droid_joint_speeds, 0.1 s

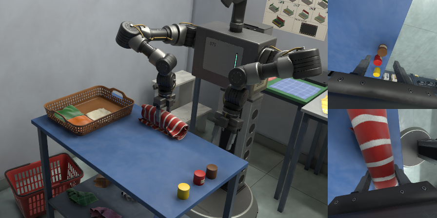R joints 99 16 -114 129 -67 -6 109, 381 -133 57, 0 0 -100, -100 0 0, 59. L joints 119 39 -126 129 -62 -7 -5, 478 270 147, 26 0 -97, 1 100 0, 64. Torso joints 702. Base. Camera 1591 918 947, -67 -58 -47, -68 73 7

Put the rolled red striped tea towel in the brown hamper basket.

[0.08, 0.03, 0.05, -0.02, -0.01, 0.11, -0.04, 0.55, 0.00, -0.01, 0.00, -0.01, 0.00, 0.00, 0.00, 0.41, 0.000, 0.000, 0.000, 0.00]
